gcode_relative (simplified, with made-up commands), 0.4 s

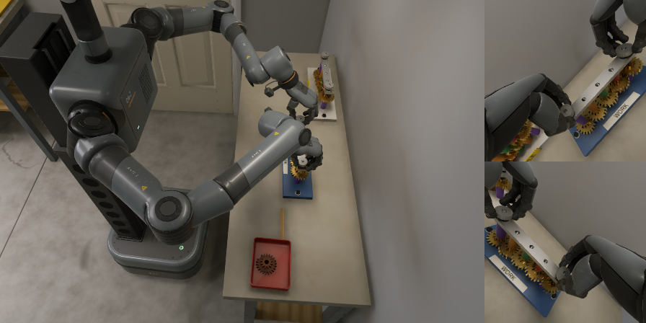R 614 -62 133, 0 0 -100, 96 28 -1, 20, tips 13 27 123, 25 64 125, 6 64 125, -13 57 121. L 603 109 131, 0 -1 -100, -98 18 0, 21, tips 17 -27 123, 25 -64 125, 6 -63 124, -13 -57 121. Base. Camera 503 -674 981, -7 57 -82, 99 12 0

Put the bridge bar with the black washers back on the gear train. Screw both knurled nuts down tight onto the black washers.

T1 G91 G1 X0.1 Y-0.1 Z0.0 A0.0 B-0.5 C-21.9 S5.8
T1 M100 (thumb) 2.1 2.9 -2.3
T1 M100 (index) -0.1 -0.7 -0.1
T1 M100 (middle) 0.0 -1.1 -0.8
T2 G91 G1 X0.0 Y-0.1 Z0.0 A0.1 B-0.4 C-21.7 S6.0
